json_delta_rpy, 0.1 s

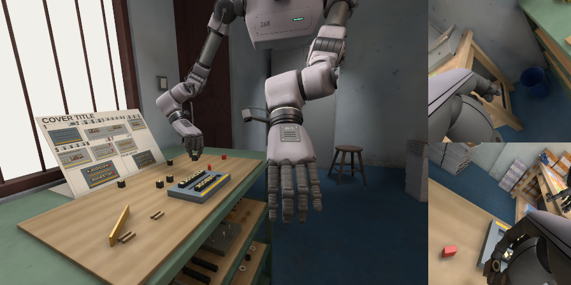R 295 -323 92, 0 0 -100, 42 91 0, 6, tips 14 31 124, 22 60 125, 5 44 64, -12 42 57, -27 39 52. L 621 -38 105, 0 0 -100, -100 0 0, 96, tips 15 12 123, 26 -105 124, 5 -106 125, -16 -106 122, -40 -102 103. Base. Camera 990 -59 292, -95 -25 -21, -24 97 -5

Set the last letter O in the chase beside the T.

{"right": {"position": {"x": 17.5, "y": 20.3, "z": -1.2}, "rotation": {"roll": 0.1, "pitch": 0.0, "yaw": 0.2}, "grip": 0.00, "ring": {"ring_x": -0.1, "ring_y": 0.8, "ring_z": -1.0}}}
